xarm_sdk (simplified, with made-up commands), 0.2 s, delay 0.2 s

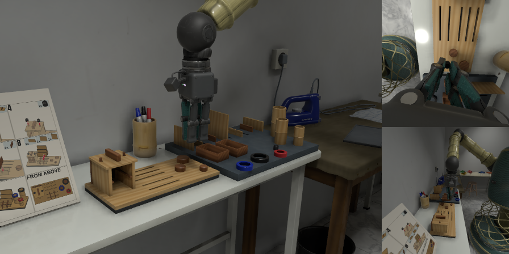R 592 133 114, 0 -2 -100, 93 -36 1, 12. Camera 21 766 377, 65 -71 -28, -73 -68 2
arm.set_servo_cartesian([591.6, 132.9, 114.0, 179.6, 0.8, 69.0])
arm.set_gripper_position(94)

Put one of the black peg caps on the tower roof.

arm.set_servo_cartesian([622.8, 226.3, 130.0, 179.7, 0.1, 76.4])
arm.set_gripper_position(0)
